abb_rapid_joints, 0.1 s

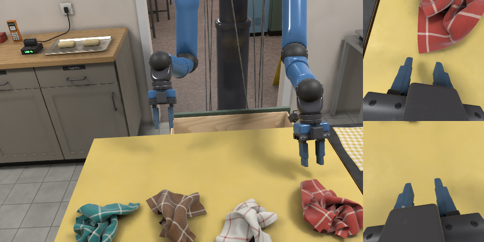R joints 17 5 115 8 -91 -15, 536 -322 921, 50 0 -87, 0 -100 0, 40. L joints -8 29 71 -5 -74 17, 698 148 859, 43 3 -90, 14 -99 4, 40. Torso joints 681. Base. Camera 1492 -210 1547, -84 -4 -54, -1 100 -7
T_ROB_R: MoveAbsJ [17.1,4.8,115.4,8.3,-91.2,-14.6], vmax, fine, tool0;
T_ROB_R: g_MoveTo 40.3;
T_ROB_L: MoveAbsJ [-8.1,28.7,70.6,-5.2,-74.1,16.9], vmax, fine, tool0;
T_ROB_L: g_MoveTo 40.1;
Set_torso [680.9];
Set_base [0.0,0.0,0.0];

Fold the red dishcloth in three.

T_ROB_L: MoveAbsJ [-9.2,27.8,71.6,-7.2,-72.8,25.3], vmax, fine, tool0;
